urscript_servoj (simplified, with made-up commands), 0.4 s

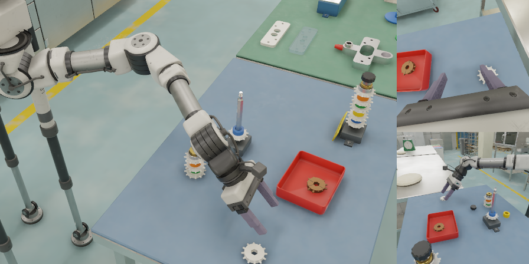R joints -34 101 98 76 110 58 -55, 994 -30 69, 65 4 -76, 7 -100 1, 78. Torso joints 535. Camera 1188 -714 936, -36 66 -66, 88 47 0
servoj([-0.5947, 1.7609, 1.7021, 1.3243, 1.9157, 1.0126, -0.9655])
rq_move(74)
set_torso([0.535])

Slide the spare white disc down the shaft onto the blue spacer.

servoj([-0.5617, 1.7497, 1.6890, 1.3899, 1.9087, 0.9857, -0.9180])
